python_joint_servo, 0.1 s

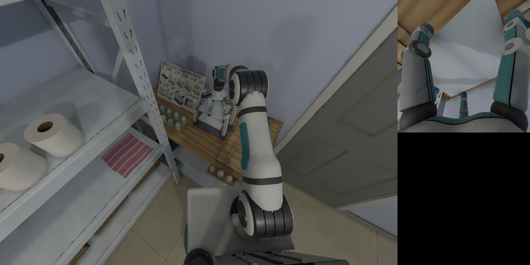R joints -2 56 67 0 57 38, 736 22 206, 0 0 -100, 80 -59 0, 158, tips 0 -90 146, 101 -33 139, 53 72 147, -52 72 147, -99 -32 141. Torso joints 857. Base. Camera 16 183 952, 57 -4 -82, -6 -100 0
arm.servo_j([-0.030, 0.981, 1.169, 0.001, 0.993, 0.665])
arm.gripper.move(0.158)
arm.move_thumb(0.000, -0.090, 0.146)
arm.move_index(0.101, -0.033, 0.139)
arm.move_middle(0.053, 0.072, 0.147)
arm.move_ring(-0.052, 0.072, 0.147)
arm.move_little(-0.099, -0.032, 0.141)
torso.move(0.857)
base.move(0.000, 0.000, 0.000)

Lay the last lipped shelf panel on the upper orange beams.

arm.servo_j([-0.030, 0.975, 1.171, 0.002, 0.996, 0.665])
arm.move_index(0.111, -0.036, 0.131)
arm.move_ring(-0.052, 0.073, 0.147)
arm.move_little(-0.110, -0.036, 0.132)
